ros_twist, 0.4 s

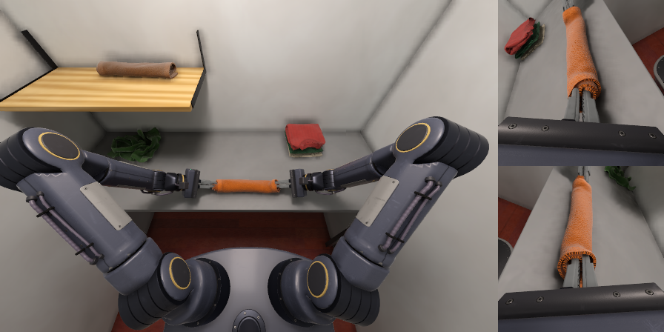R 430 -120 845, 24 83 -51, 85 8 53, 4. L 430 156 845, 25 -82 -51, -75 17 -64, 4. Base. Head 0 52. Camera 48 0 1468, 61 0 -79, 0 -100 0

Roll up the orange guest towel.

right_twist: {linear: {x: -0.005, y: 0.003, z: -0.024}, angular: {x: -0.16, y: 0.17, z: -0.23}}
right_gripper: {position: 0.000}
left_twist: {linear: {x: -0.006, y: -0.001, z: -0.022}, angular: {x: 0.17, y: 0.14, z: 0.24}}
left_gripper: {position: 0.000}
cmd_vel: {linear: {x: 0.000, y: 0.000}, angular: {z: 0.000}}
head: {pan: 0.00, tilt: 0.00}
